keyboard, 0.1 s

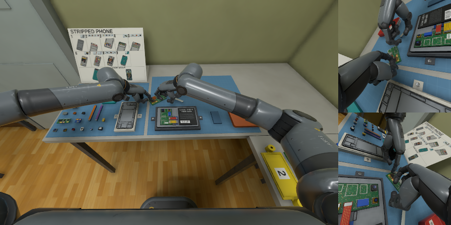R -20 491 471, -6 100 0, -84 -5 54, 10, tips 17 28 108, 26 65 109, 6 44 74, -13 40 66. L -153 506 459, -4 100 -5, -68 -7 -73, 0, tips 35 -77 95, 30 -110 121, 6 -40 65, -13 -38 59. Base. Head 0 52. Camera 1338, 0 78 62, 100 0 0

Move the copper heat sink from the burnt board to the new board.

R> a6 f2 w11 e4
